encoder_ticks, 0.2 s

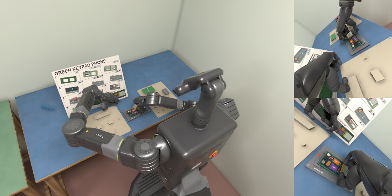R joints 40 15 -57 109 9 -97 59, 445 -18 12, -1 0 -100, 100 1 -1, 17, tips 17 25 107, 17 68 108, 6 45 63, -11 42 56, -22 42 51. L joints 78 38 -89 73 114 -58 -61, 533 145 32, 0 0 -100, -9 100 0, 29, tips 16 -16 107, 16 -78 108, 6 -44 74, -10 -40 66, -22 -39 60. Torso joints 294. Base. Camera -212 437 1015, 53 -41 -74, -54 -84 9
2501,2222,1395,3293,2154,948,2721,17,17,25,107,17,68,108,6,45,63,-11,42,56,-22,42,51,2941,2477,1034,2878,3348,1389,1349,29,16,-16,107,16,-78,108,6,-44,74,-10,-40,66,-22,-39,60,294,0,0,2048

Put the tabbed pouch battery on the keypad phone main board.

2501,2224,1396,3293,2156,949,2719,1,17,29,105,17,64,107,6,45,63,-11,43,56,-21,41,52,2941,2477,1034,2878,3348,1389,1349,30,15,-17,107,16,-77,108,6,-43,74,-10,-40,66,-21,-39,59,294,0,0,2048
